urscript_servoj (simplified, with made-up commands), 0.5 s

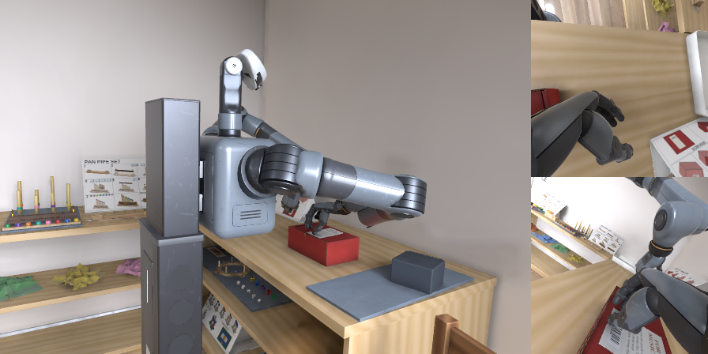R joints 70 44 -86 91 -33 39 105, 439 114 867, -21 35 -91, -10 92 38, 17, tips 19 29 125, 25 62 125, 6 62 124, -13 40 67. L joints 114 75 -126 112 -105 77 84, 513 352 916, 69 63 -37, 52 -8 85, 43, tips 17 -17 124, 26 -77 125, 6 -77 125, -13 -40 67. Torso joints 572. Base. Camera -354 -895 1216, 50 86 -13, 87 -50 3
right: servoj([1.2207, 0.7678, -1.5017, 1.5873, -0.5837, 0.6857, 1.8317])
right: rq_move(209)
right: set_thumb([0.019, 0.029, 0.125])
right: set_index([0.025, 0.062, 0.125])
right: set_middle([0.006, 0.062, 0.124])
right: set_ring([-0.013, 0.040, 0.067])
left: servoj([1.9952, 1.3072, -2.1922, 1.9506, -1.8379, 1.3368, 1.4679])
left: rq_move(141)
left: set_thumb([0.017, -0.017, 0.124])
left: set_index([0.026, -0.077, 0.125])
left: set_middle([0.006, -0.077, 0.125])
left: set_ring([-0.013, -0.040, 0.067])
set_torso([0.572])
set_base([0.000, 0.000, 0.0000])

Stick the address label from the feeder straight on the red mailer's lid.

right: servoj([1.2391, 0.9831, -1.4577, 1.6899, -0.5569, 0.7814, 1.8559])
right: rq_move(212)
right: set_thumb([0.017, 0.031, 0.124])
right: set_index([0.024, 0.063, 0.125])
right: set_middle([0.006, 0.063, 0.124])
left: rq_move(140)
left: set_ring([-0.013, -0.040, 0.066])
set_base([0.000, 0.000, -0.0004])
